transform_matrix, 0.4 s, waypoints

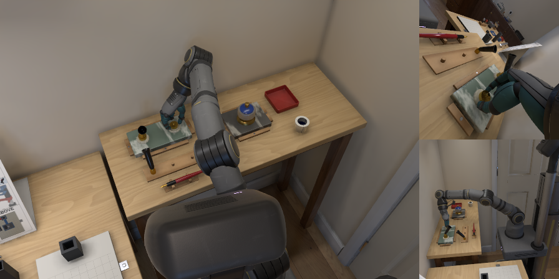R 539 32 40, 0 0 -100, -18 98 0, 14, tips 13 21 104, 13 58 105, 5 36 62. Base. Camera -182 220 941, 55 -23 -80, -41 -91 -2
matrix: -0.984 -0.176 0.001 0.539 -0.176 0.984 -0.003 0.032 -0.001 -0.003 -1.000 0.040; gripper: 0.014; thumb: 0.013 0.021 0.104; index: 0.013 0.058 0.105; middle: 0.005 0.036 0.062
base: 0.000 0.000 0.000

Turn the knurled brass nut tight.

matrix: -0.954 0.299 0.002 0.539 0.299 0.954 -0.004 0.033 -0.003 -0.003 -1.000 0.041; gripper: 0.007; thumb: 0.013 0.026 0.103; index: 0.013 0.051 0.104; middle: 0.005 0.037 0.061
